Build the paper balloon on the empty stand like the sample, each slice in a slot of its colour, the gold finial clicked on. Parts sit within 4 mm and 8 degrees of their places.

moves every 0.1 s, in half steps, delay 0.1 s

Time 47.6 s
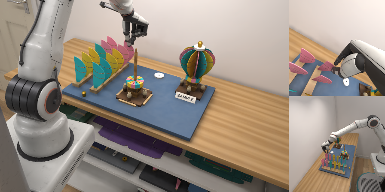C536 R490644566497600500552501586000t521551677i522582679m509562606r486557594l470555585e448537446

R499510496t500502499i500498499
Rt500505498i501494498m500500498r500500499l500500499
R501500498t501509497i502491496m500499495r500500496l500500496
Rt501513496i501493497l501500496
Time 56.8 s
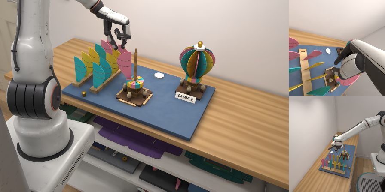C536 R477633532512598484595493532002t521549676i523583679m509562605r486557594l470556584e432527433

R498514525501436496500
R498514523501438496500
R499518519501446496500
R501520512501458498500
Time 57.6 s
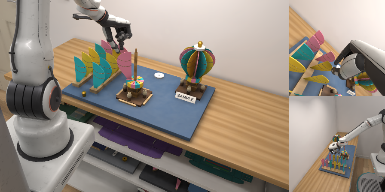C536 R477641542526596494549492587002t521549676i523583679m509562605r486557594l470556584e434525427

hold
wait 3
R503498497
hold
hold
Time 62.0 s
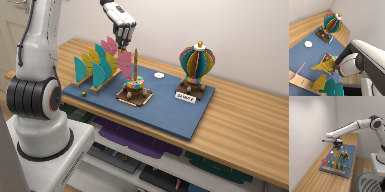C536 R481630526492599489586501448000t521556677i523574679m509564590r486560580l469559572e438537448

R502488477501564506500
R502488477499564504500
R502490475499564504500
R500488477499564504500
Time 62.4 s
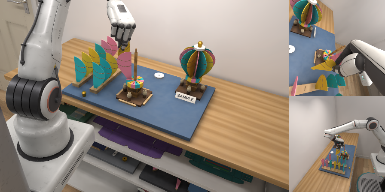C536 R481628522486599496551504414000t521556677i523574679m509564590r486560580l469559572e443541452

R501488479499564504500
R501486481497564505500
R503486481498566507500
R504486484496564507500t503510496m500500499r499501499
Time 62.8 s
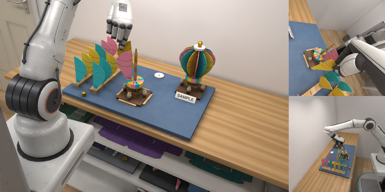C536 R481625518484599503505504400000t521556677i523574679m509564590r486560580l469559572e450543453

R504484484494564510500
R505486486495562512500
R509486487493562512500
R511490487491554515500
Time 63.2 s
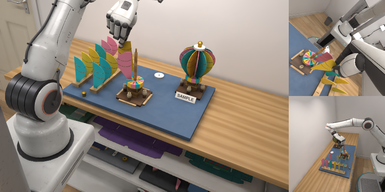C536 R481622516482598508457499410000t522556676i523574679m509564589r485560579l469559572e457544451

R513496486493544514500
R516504483496530509500
R516510482500516506500
R513510486
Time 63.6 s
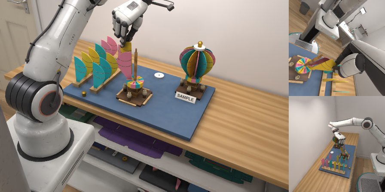C536 R484621514476597509430490429000t522556676i523574679m509564589r485560579l469559572e463545449

R510506489500502500500
R504504493
hold
hold
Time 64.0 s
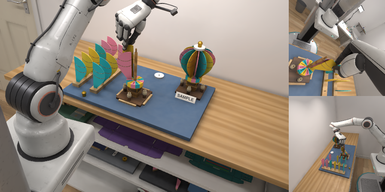C536 R486623512475596510428489431000t522556676i523574679m509564589r485560579l469559572e465545447

hold
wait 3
R498498499
hold
hold
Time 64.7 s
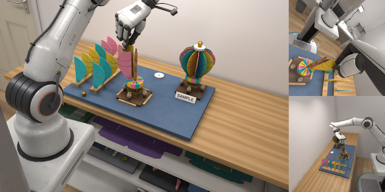C536 R486623512476596510428489431000t522556676i523574679m509564589r485560579l469559572e465545447

hold
R495502497
R493504498
R495502497
R499502496
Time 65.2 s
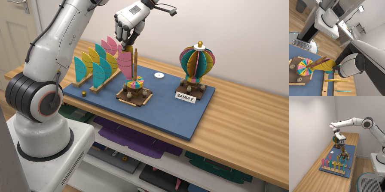C536 R485624512476596510428489431000t522556676i523574679m509564589r485560579l469559572e464545447

R500506498
R500510498
R500514498
R501516498
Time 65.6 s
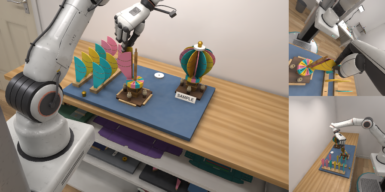C536 R485626512476596510428489431000t522556676i523574679m509564589r485560579l469559572e464545448

R501514498
R501512498
hold
R500500498
